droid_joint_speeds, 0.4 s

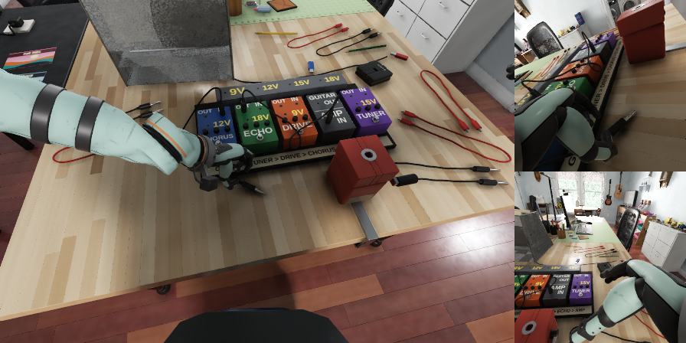R joints 96 131 -79 124 -67 44 -154, 441 -373 270, 17 62 -76, 96 -27 0, 81, tips 13 -10 103, 18 89 104, 3 90 105. L joints 109 56 -110 122 53 -30 95, 452 22 38, -18 -24 -95, -80 60 0, 13, tips 14 -21 90, 14 -58 92, 5 -36 62. Torso joints 163. Base. Head -1 44. Camera 193 -3 472, 54 -2 -84, -2 -100 0

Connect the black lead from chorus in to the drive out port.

[0.00, 0.00, 0.00, 0.00, 0.00, 0.00, 0.00, 0.00, 0.000, 0.000, 0.000, 0.000, 0.000, 0.000, 0.000, 0.000, 0.000, -0.25, -0.10, 0.10, -0.05, -0.21, -0.13, 0.13, 0.83, 0.000, 0.000, 0.000, 0.000, 0.000, 0.000, 0.000, 0.000, 0.000, 0.000, 0.000, 0.000, 0.000, 0.00, 0.00]
